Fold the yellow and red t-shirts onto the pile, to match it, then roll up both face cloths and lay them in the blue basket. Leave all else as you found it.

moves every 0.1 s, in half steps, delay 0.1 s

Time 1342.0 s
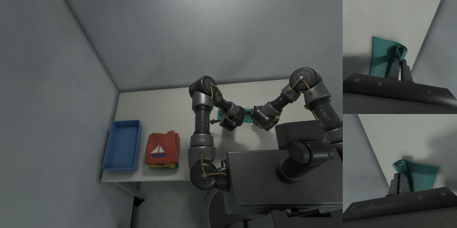C556 R593761417496563578498578437004e622667388 L552761419509563577502422563007e514668390

R500502498 L498504498
R502504498 L497508496500500502500
R501508496502498502500 L499510494
R501506496 L499508494
R500506492 L498508492
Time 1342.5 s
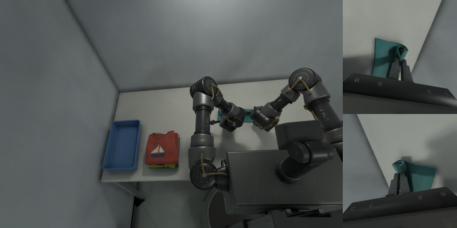C556 R594762416495563578498578437004e622668388 L551762418509563577502422563007e515670390

R498504490 L500506490
R499504488 L499506488
R499502486 L499504488
R501502484e474498495 L499506486e528502496
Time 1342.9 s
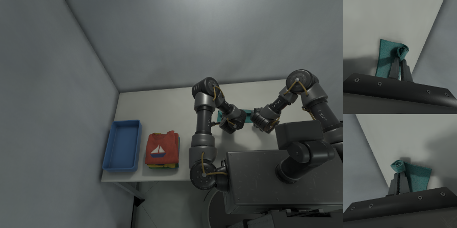C556 R593763414495562578498578437004e620670388 L551763416509563577502422563007e517671390

R499504484e465494491 L499504486e536498496
R499504484e459492490 L501504485e539492492
R499504486e461494488 L501502487e536492495
R500502490e474496491 L500502492e527492494
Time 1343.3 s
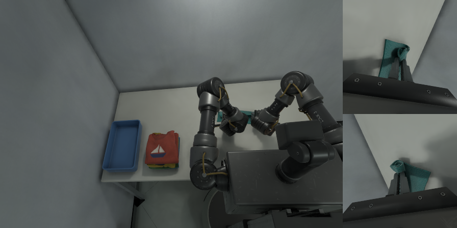C556 R593764411495563578498578437004e614669386 L551764414509563577502422563007e523671390

Re489496496 L499500496e512496498
hold
hold
hold
R500498502500500500510
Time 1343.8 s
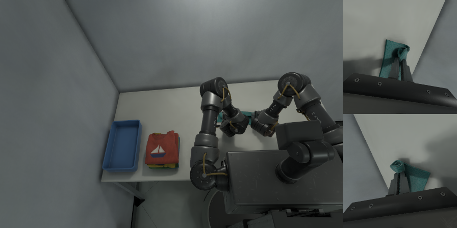C556 R593764410495563578498578437004e610669385 L551764413509563577502422563007e526670389

R499498506498500500500
R500496508
R499496506498500498508
R500494502498500498500
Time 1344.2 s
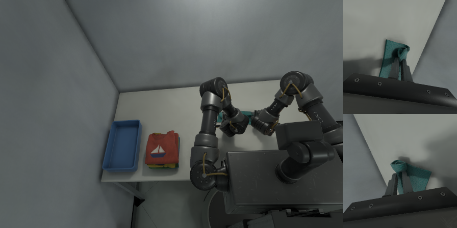C556 R593764411495563577498577437014e613668386 L551764413509563577502422563007e526670389

R500494498496500499500
R500496492492502500500
R501498485488500501500
R500498482484500501500
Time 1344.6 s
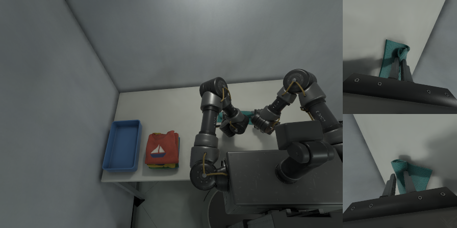C556 R593763411496566575498575434022e616666386 L551764413509563577502422563007e526670389

R500496480482500500503
R499490486477502499500
R500482492473502499504
R500476498471502500500e573458495
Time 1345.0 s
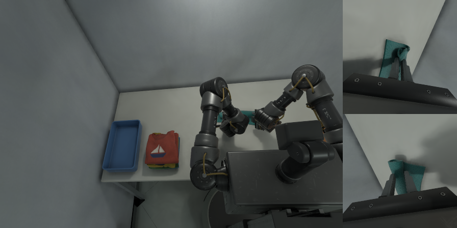C556 R593762407496574567498567426025e623661387 L551764413509563577502422563007e526670389

R500474498471500500500e561460491
R500478502469500498500
R499484506465502499500
R501490512463502500500
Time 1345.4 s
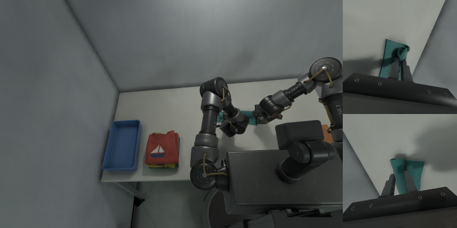C556 R593757407497586551498551414026e636654385 L551764413509563577502422563007e526670389

R501490516461502498503
R500492518463500498500
R500494518463500498500
R499500516465500499500
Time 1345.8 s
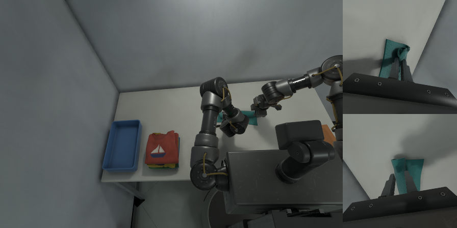C556 R593755410499596527497527404029e644653385 L551764413509563577502422563007e526670389

R499502515465502499500
R501506514467502501500
R499506515469500500503e471514506
R499510513469500498500
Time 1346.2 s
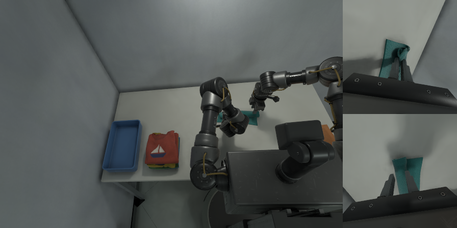C556 R593755413499600504497504400029e642656386 L551764413509563577502422563007e526670389

R499512513469500498500
R497510507480500500500
R499504504
hold
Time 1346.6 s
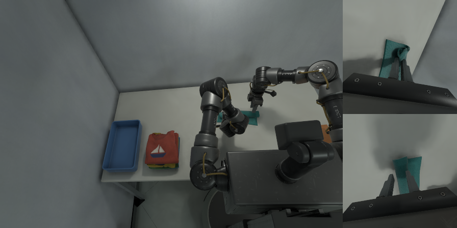C556 R593757416500599484497484401032e635660387 L551764413509563577502422563007e526670389

hold
hold
hold
R500514498498500500503
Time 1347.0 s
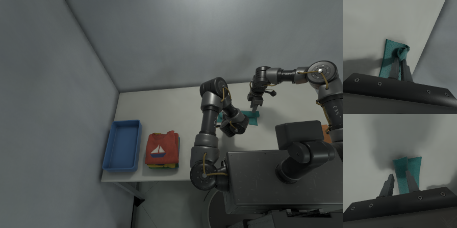C556 R593757416499599484497484401032e635660387 L551764413509563577502422563007e526670389

R500528498496500499504
R497534496494500499500
R498532498494500499500
R500528498
